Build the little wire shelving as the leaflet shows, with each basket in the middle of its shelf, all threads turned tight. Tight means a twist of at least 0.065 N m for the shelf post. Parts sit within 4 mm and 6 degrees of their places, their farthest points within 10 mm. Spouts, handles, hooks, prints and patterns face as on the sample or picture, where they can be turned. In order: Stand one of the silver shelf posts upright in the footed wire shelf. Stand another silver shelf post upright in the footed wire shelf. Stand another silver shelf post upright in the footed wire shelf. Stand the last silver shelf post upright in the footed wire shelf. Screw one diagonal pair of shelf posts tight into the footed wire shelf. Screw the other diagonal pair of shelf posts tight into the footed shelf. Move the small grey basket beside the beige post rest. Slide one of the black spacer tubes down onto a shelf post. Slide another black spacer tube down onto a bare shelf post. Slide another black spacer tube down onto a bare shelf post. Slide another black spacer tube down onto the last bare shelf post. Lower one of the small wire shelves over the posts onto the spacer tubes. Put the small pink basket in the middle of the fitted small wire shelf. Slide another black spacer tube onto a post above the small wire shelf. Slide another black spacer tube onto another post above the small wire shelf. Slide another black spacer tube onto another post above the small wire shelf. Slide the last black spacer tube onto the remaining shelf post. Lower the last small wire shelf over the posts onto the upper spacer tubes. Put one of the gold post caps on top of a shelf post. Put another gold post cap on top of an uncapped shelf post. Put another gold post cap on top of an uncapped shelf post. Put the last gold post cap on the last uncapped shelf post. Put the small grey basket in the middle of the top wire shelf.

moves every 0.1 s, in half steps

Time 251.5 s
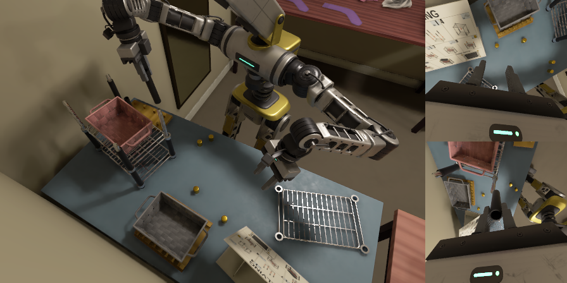C555 R441630404511599491521506597024e438607474 L529667328461591486468501595044e614648348

R517492464518510520500e549456446
R508508483510506514500e530474475
R502520493504502505500e512486497
R500516500502502501500
hold
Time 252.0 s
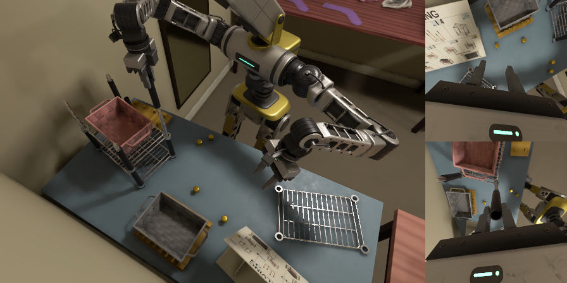C555 R444632399500600500527500596024e446600467 L529667328461591486468501595044e614647348

R502500499500500500500
R500500500
hold
hold
hold
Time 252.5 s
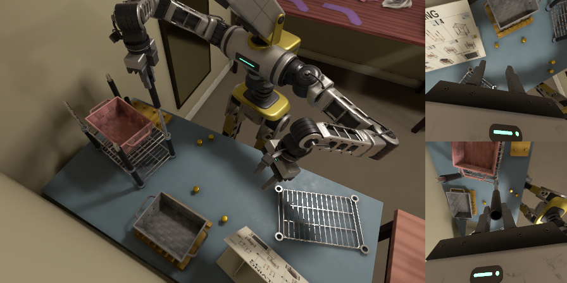C555 R444632399500600500527500596024e445600468 L529667328461591486468501595044e614647348

R502510499
R504520501
R502526501
R502528499
R500538500
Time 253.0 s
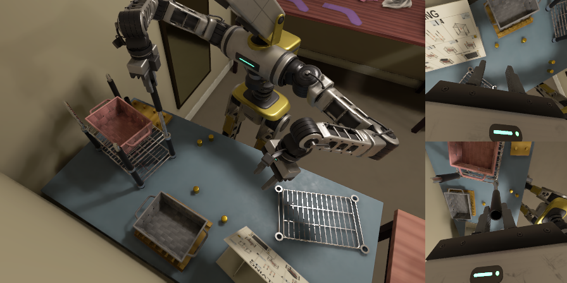C555 R444637399500600500527500596024e444602469 L529667328461591486468501595044e614647348

R500548500
R500564500e482520511
R500578500e480524512
R500584500e480528510
R500586500
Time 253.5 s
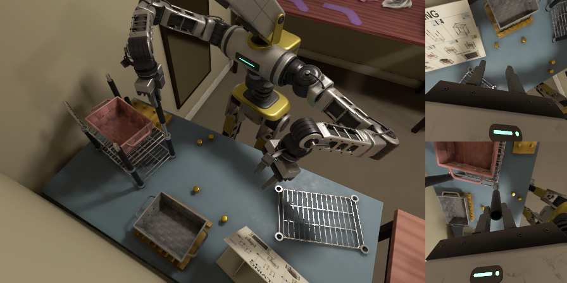C555 R444656399500600500527500596024e438608471 L529667328461591486468501595044e615647348

R502580501
R502572501
R500556500
R500542500
R500530500
